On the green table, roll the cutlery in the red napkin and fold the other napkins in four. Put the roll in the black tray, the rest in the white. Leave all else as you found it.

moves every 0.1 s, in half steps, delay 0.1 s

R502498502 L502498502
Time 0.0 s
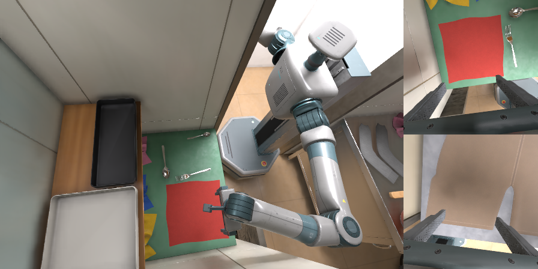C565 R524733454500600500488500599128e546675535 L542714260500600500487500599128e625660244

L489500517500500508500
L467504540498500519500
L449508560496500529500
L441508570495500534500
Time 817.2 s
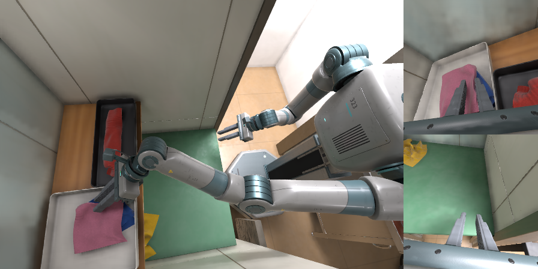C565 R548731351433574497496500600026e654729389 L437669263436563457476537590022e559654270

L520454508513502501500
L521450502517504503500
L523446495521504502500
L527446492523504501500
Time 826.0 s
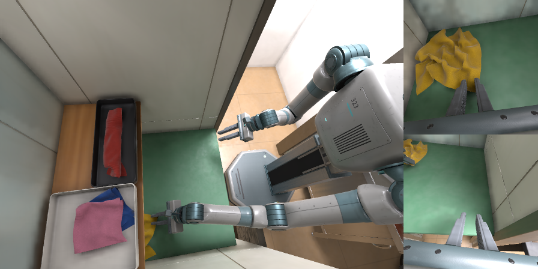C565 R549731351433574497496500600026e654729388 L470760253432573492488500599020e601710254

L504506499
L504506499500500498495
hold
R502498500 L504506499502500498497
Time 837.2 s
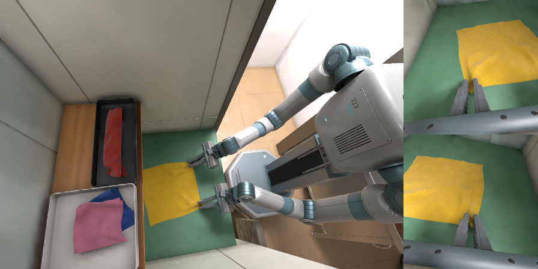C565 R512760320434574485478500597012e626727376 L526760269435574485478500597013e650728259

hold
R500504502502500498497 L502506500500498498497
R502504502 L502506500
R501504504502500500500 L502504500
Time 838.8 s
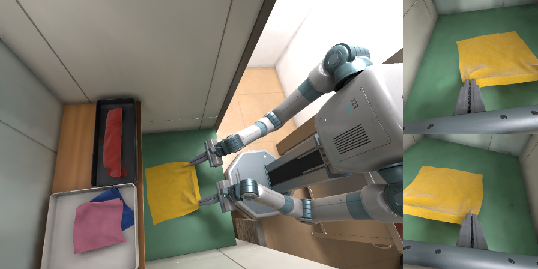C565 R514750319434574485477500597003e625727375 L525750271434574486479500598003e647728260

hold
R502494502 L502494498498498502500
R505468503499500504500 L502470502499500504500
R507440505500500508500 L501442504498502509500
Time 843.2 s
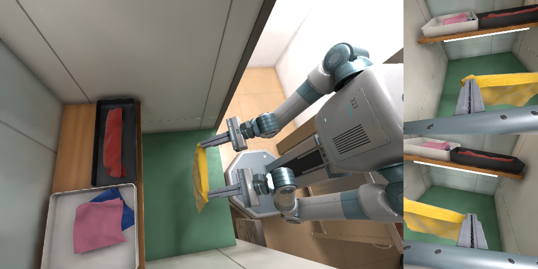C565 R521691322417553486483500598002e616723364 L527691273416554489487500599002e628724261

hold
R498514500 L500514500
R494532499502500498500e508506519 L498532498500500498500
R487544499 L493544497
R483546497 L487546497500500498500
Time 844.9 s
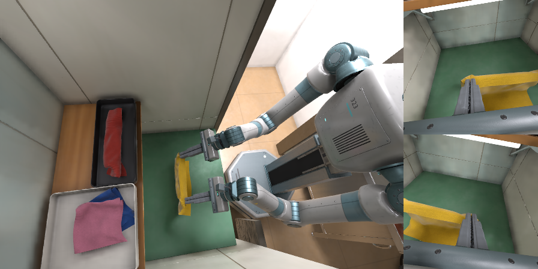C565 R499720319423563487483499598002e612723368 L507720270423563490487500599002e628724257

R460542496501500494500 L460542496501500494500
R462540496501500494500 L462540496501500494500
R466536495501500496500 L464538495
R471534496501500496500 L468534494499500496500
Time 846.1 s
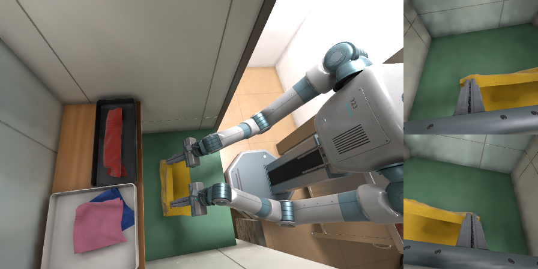C565 R485741318430571488483500598002e602718367 L492741268430571491487500599002e618720258

R530530506501500496500 L529530504
R534526505501500496500 L534528505499500496500
R536526505 L536526505
R536524505502500498500 L538522504500500498500
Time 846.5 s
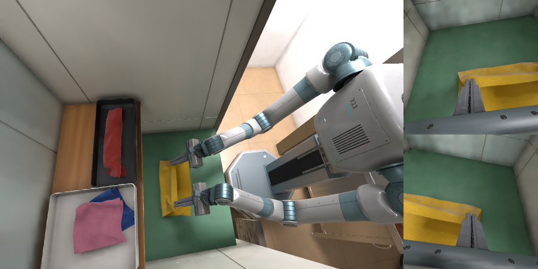C565 R490746318432573488483500598002e606720368 L497747269432573491487500599002e622722258

R538524506502500498500 L540524504
R538522506 L540524506499500496500
R540524506499500496500 L538524506e527508494
R538522506 L536522505
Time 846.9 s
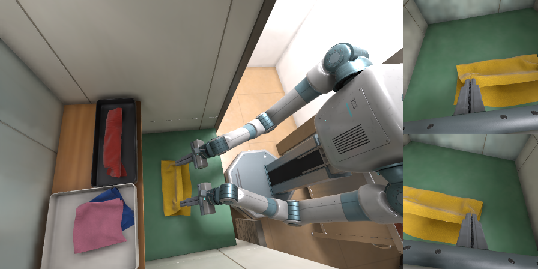C565 R497751319433574489483499598002e611723369 L504751270433574491487500599002e629724258

R526514505 L525516503502500498500
R513506503502500500500
hold
L502498500
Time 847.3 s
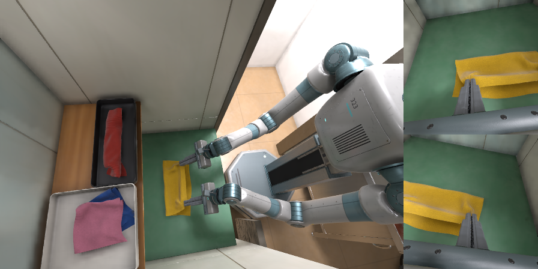C565 R501754320434574489482500598002e616724371 L508754271434575492487500599002e632725257

hold
R504500499 L504498499
R511506496500504500500 L507506494498502500500
R518516490500506500500 L512514489498504500500
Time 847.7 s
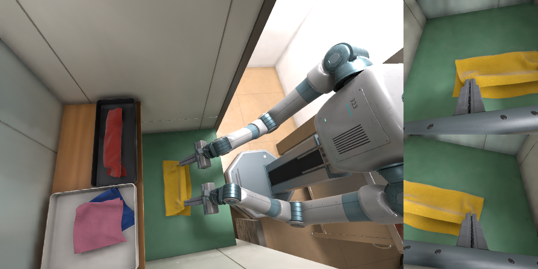C565 R501754320434574489483499598002e616724370 L508754270434575492487500599002e632725257

R524520487500508500500 L516520486500506500500
R526520486500508500500 L516520486
R524514489500506500500 L514516487500504500500
R521512493500504500500 L512512491500504500500
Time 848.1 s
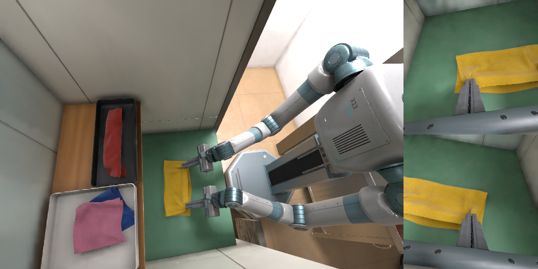C565 R505758317434575492487499599002e619725367 L510758268434575493490500600002e635726254

R520510496500504500500 L511508494
R518508498 L511506496500502500500
R514504499
hold
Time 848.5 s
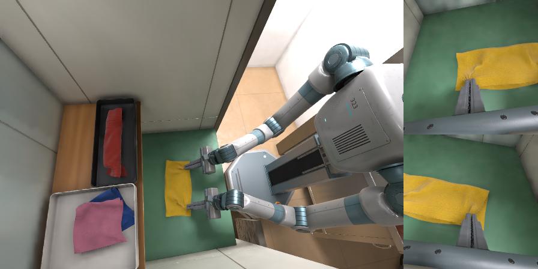C565 R508760316434575493489499599002e623725366 L512759267434575495492500600002e638726252

hold
hold
R505500503
R507498503500500500511 L502500500500500500511
R506498507 L501500496
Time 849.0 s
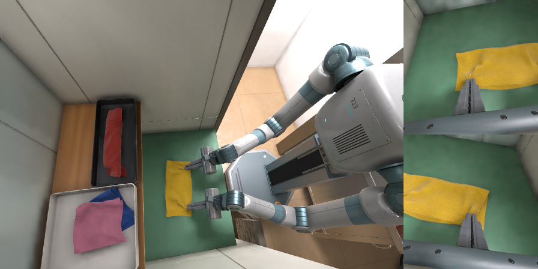C565 R509760316434575493489500599005e624726365 L512759267434575495492500600002e638726252

R502496510500500500512 L502498491500500500514
R501496512 L502494489
R501496512 L502494491
L503496493
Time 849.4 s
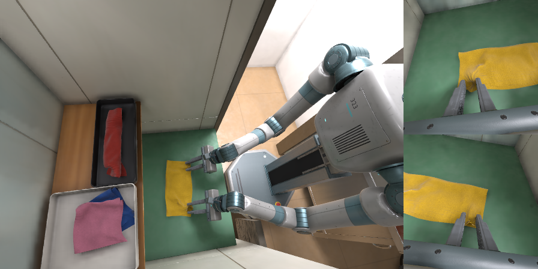C565 R509760318434575493489499599026e624726367 L513760265434575495492500600026e638726251

hold
hold
hold
R508478507 L502482502
R513460512 L503466504
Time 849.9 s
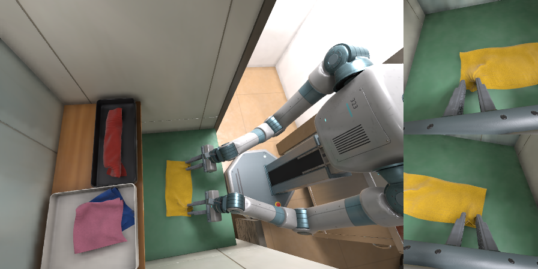C565 R509760318434575493489499599026e625726367 L513759264434575495492500600026e639726250

R520448516 L500456508
R525448523 L495458517498502500513
R536454533500502500500 L484466532
R542460544500504500500 L473474547500502500524
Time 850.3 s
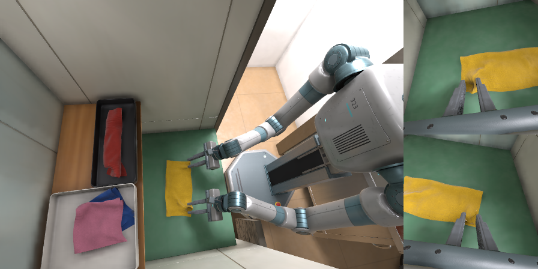C565 R512752321434575493489500599026e626726368 L512753265434575495492500600027e637726250

R550464553500504500500e536508533 L462480563500504500500
R556466560500504500500e539508539 L458486570500504500513
R560468561500504500500e543508540 L456492573500504500500
R560468561500506500500 L461498567
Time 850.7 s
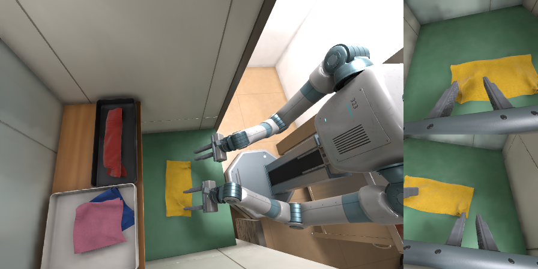C565 R520745329434575494491500600026e632728373 L506750275434575496494500600064e629724257

R558468559 L467506558500502500500
R556472560502504500500 L475516546
R555476558502504500500 L482524539
R550480551500506500500 L488528531
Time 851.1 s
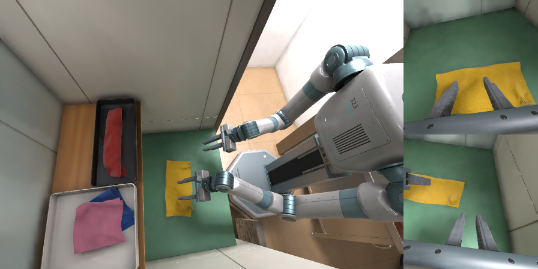C565 R531740340434575496494500600026e641729380 L499751286434575497495501600064e622722264

R536486533 L494520520
L498508509
hold
hold
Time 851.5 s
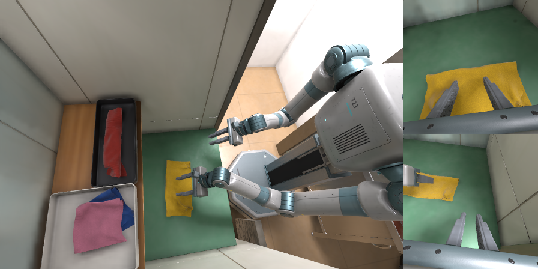C565 R538737347434575497496500600026e647729384 L498755291434575497496501600064e621722267

hold
hold
hold
hold
hold
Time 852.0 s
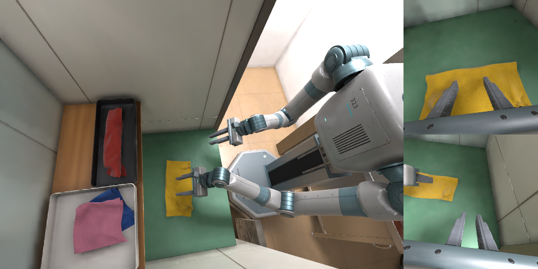C565 R538737347434575498496500600026e647729384 L498755290434575497496500600064e621722267

hold
L516498480500500502486
L531498463500500502473
L543498450
R504498497 L543498450500500500487
L539502451
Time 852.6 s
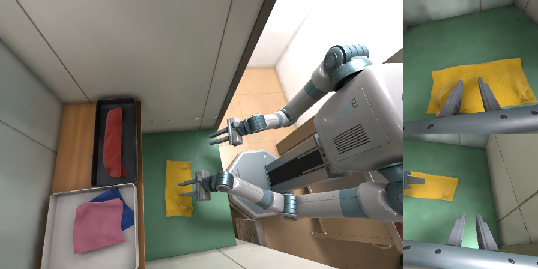C565 R538737347434575498496500600026e647729384 L502755285433574497496500600037e626723263

L534506458
L528510468
L522516477
L515520485
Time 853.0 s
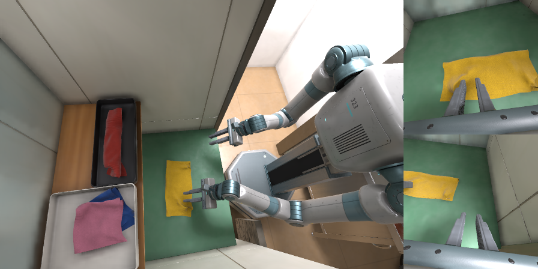C565 R538737347434575498496500600026e647729384 L508756277434575497496500600024e632725257

L511524492
L505516495
hold
L502500500
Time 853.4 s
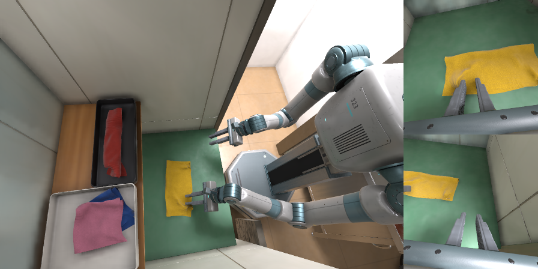C565 R538737347434575498496500600026e647729384 L510760275434575497496500600024e635726256

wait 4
L502502500
L502504502
L502508500
L502508500500500500490
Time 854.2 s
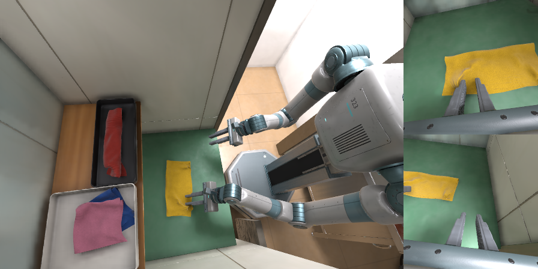C565 R538737347434575498496500600026e647729384 L510760275433574497496500600024e635726256

L502508500500500498490
L502506500
hold
L502504500500500498494
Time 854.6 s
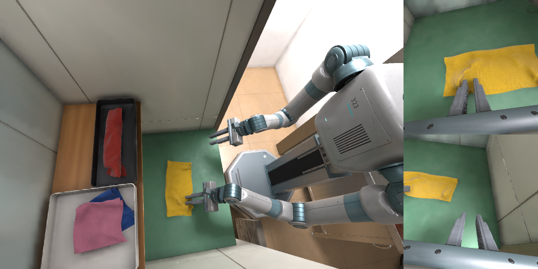C565 R538737347434575498496500600026e647729384 L510760275433574497496501600015e635726256

hold
hold
hold
L502502500500500500495
hold
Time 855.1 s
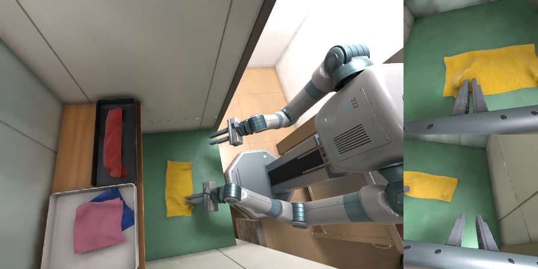C565 R538737347434575498496500600026e647729384 L510760275433575497496501600008e635726256

hold
hold
L502504500
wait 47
L502490502
L501476504502502498500
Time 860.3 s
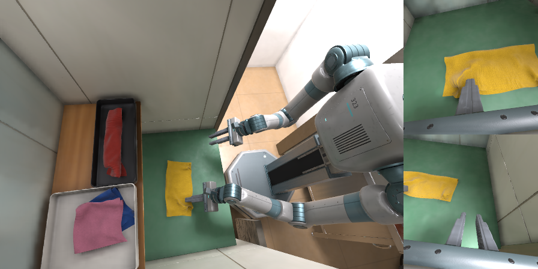C565 R538737347434575498496500600026e647729384 L510760275433574497496501600000e635726256

L496468509
L492466512502502500522
R502498502 L486476521
L480484529500500500538
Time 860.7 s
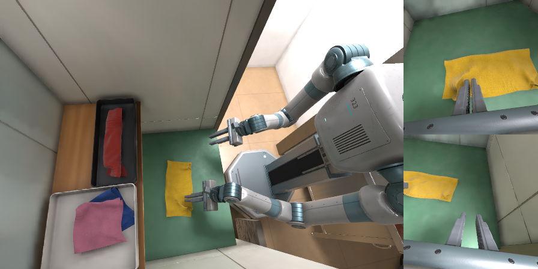C565 R538737347434575498496500600026e647729384 L509755276434575498497500600020e633725256

L471490539
L468494543500500500522
L468498543
L471502539
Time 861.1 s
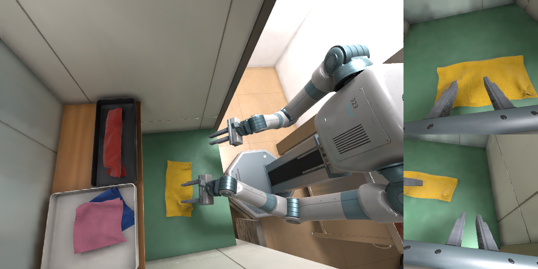C565 R538737347434575498496500600026e647729384 L503754283434575498497500600066e628724261

L480506529
L486512521
L491514514
L494516509
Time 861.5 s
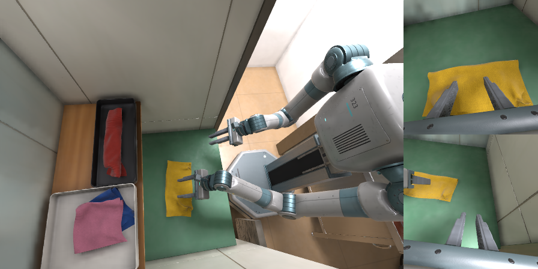C565 R538737347434575498496500600026e647729384 L499756288434575498497500600066e624723265

L497518507
L497518505
L499512504
hold
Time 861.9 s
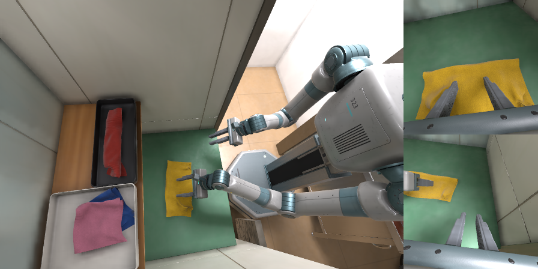C565 R538737347434575498496500600026e647729384 L498759290434575498497500600066e623722267

hold
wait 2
L502502500
L502508500
L502512500
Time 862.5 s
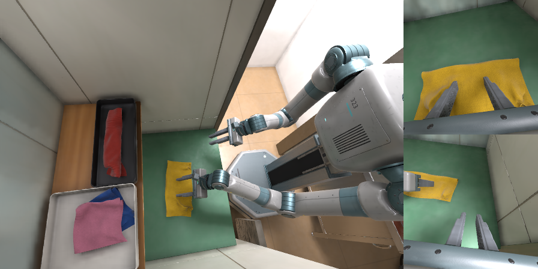C565 R538737347434575498496500600026e647729384 L498760290434575498497500600066e623722267

L502512500500500500490
L502512500500500500490
L502510500500500498490
L504508499502500498496
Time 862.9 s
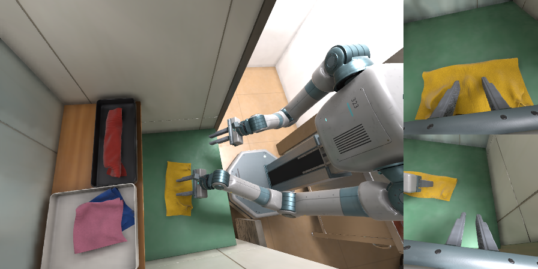C565 R538737347434575498496500600026e647729384 L498760290433574498497500600056e623722267

hold
L504506499
L504506499500500498490
L502506500500500498490
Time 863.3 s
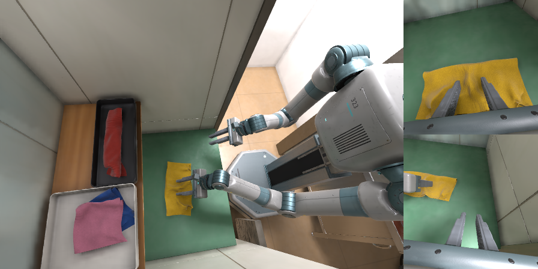C565 R538737347434575498496500600026e647729384 L498760290433574498497500600052e624722267

L502506500500500498497
hold
L504506499502500500490
L502506500502500500490
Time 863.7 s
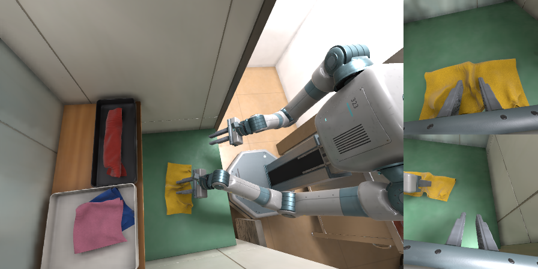C565 R538737347434575498496500600026e647729384 L498760290433574498497500600040e623722267

L504504499500500498496
hold
L502506500
hold
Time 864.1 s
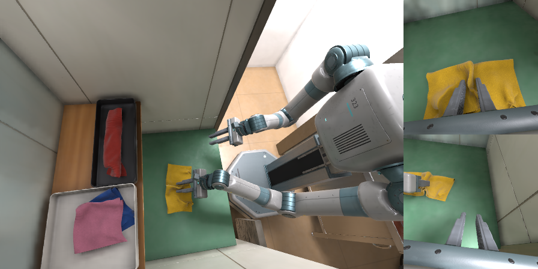C565 R538737347434575498496500600026e647729384 L498760290433574498497500600026e623722267

L502506500502500500490
L502506500502498500490
L504504499500498498496
L502506500500500498500
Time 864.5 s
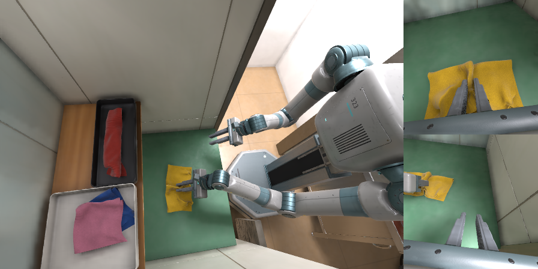C565 R538737347434575498496500600026e647729384 L498760290433574498497500600017e624722267

L502506500500500498493
L504506499500500500493
hold
hold
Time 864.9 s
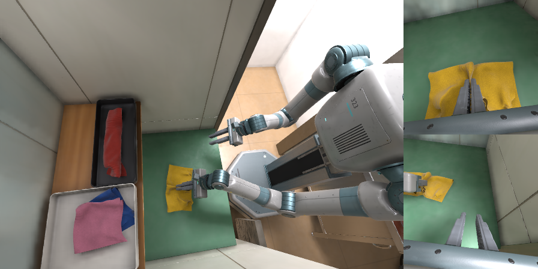C565 R538737347434575498496500600026e647729384 L498760290433574498496500600004e623722267

hold
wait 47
L504482499
L504460499
L500438500500500498495
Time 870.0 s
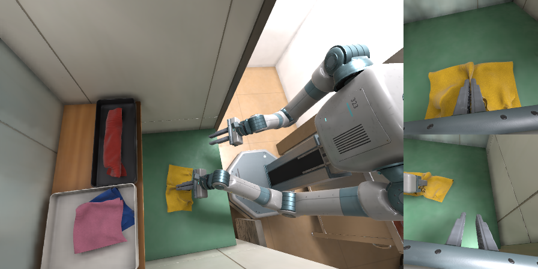C565 R538737347434575498496500600026e647729384 L498760290433574498496500600003e624723267

L500432500
L502432500
L502434500
L502434500
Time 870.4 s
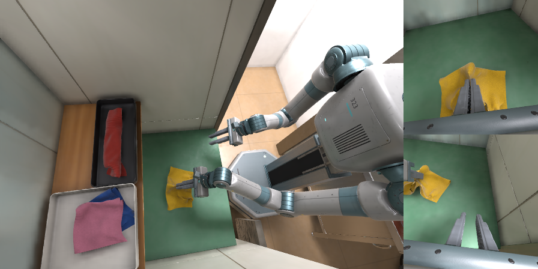C565 R538737347434575498496500600026e647729384 L498749290434575497496500600003e621721268

L502434500500498502500
L502436500
L502438498500498502500
L502438498500498502500
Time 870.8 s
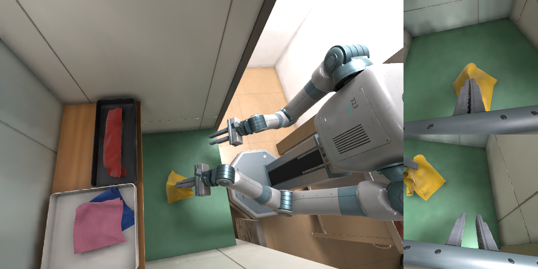C565 R538737347434575498496500600026e647729384 L498737290433575497496500600003e618720268

L504438497500498502500
L504438499498498502500
L502438500498498502500
L502438500500496502500
